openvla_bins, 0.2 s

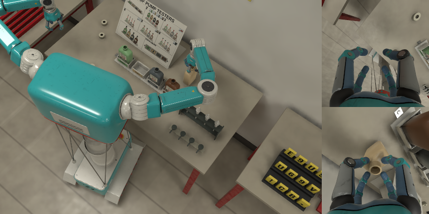R 176 -223 1939, -5 42 91, -84 -52 19, 40, tips 0 -27 123, 27 0 123, 0 27 123, -27 0 123. L -563 -440 1853, -6 43 90, 60 -71 37, 50, tips 0 31 123, 32 0 123, 0 -32 123, -31 0 123. Base. Camera 1796, 4 -42 -91

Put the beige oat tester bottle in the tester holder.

128 128 128 128 128 128 62 128 132 128 124 128 128 128 124 128 132 128 128 128 128 128 128 128 128 100 128 128 128 128 128 128 128 128 128 128 128 128 128 128 128
